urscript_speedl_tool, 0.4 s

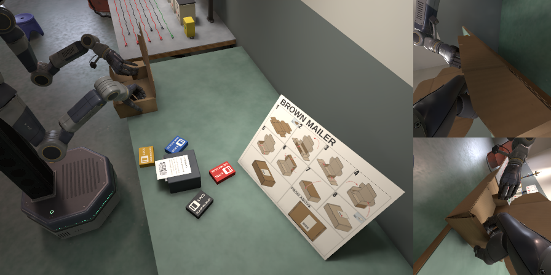R -294 799 844, 47 88 8, -29 7 96, 31, tips 15 26 123, 21 73 124, 4 72 124, -12 69 122, -28 71 110. L -352 792 1070, 81 54 22, -27 0 96, 0, tips 14 -40 124, 18 -52 126, 4 -53 124, -13 -53 121, -28 -49 109. Base. Camera 838, 0 77 64, 100 0 0

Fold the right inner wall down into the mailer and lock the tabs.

speedl(in_tool([0.001, -0.013, 0.005, -0.01, -0.23, 0.01]), a=5) # right
rq_move(177) # right
set_thumb([0.000, 0.000, 0.000]) # right
set_index([0.000, 0.000, 0.000]) # right
set_middle([0.000, 0.000, 0.000]) # right
set_ring([0.000, 0.000, 0.000]) # right
set_little([0.000, 0.000, 0.000]) # right
speedl(in_tool([0.000, 0.000, 0.000, 0.00, 0.00, 0.00]), a=5) # left
rq_move(254) # left
set_thumb([0.000, 0.000, 0.000]) # left
set_index([0.000, 0.000, 0.000]) # left
set_middle([0.000, 0.000, 0.000]) # left
set_ring([0.000, 0.000, 0.000]) # left
set_little([0.000, 0.000, 0.000]) # left
set_base([0.000, 0.000, 0.000])
